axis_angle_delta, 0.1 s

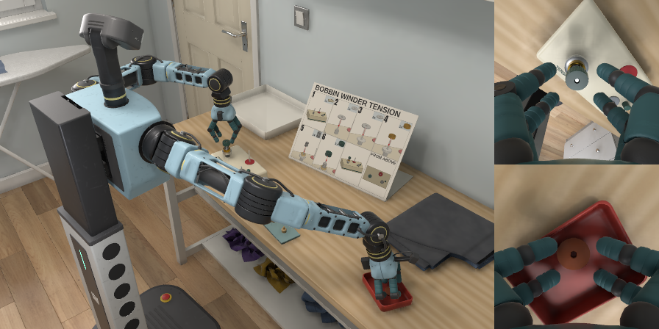R 373 -737 11, 17 -29 -94, -86 -52 0, 32, tips 19 -24 109, 19 25 109, -19 25 109, -19 -25 109. L 456 38 139, 1 -1 -100, 56 -83 1, 40, tips 18 28 131, 19 -28 131, -19 -28 131, -19 28 131. Base. Camera -474 -1162 1032, 54 63 -56, 74 -67 -5

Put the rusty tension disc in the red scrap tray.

right position: -0.5 0.7 3.4; rotation: -0.81 -0.31 0.51 2.0; gripper: 3.2; thumb: 0.0 0.0 0.0; index: 0.0 0.1 0.0; middle: 0.0 0.0 0.0; ring: 0.0 -0.1 0.0
left position: -0.1 1.7 2.9; rotation: -0.39 -0.86 0.34 9.0; gripper: 4.0; thumb: 0.0 0.0 0.0; index: 0.0 0.0 0.0; middle: 0.0 0.0 0.0; ring: 0.0 0.1 -0.1
base: 0.0 0.0 0.0
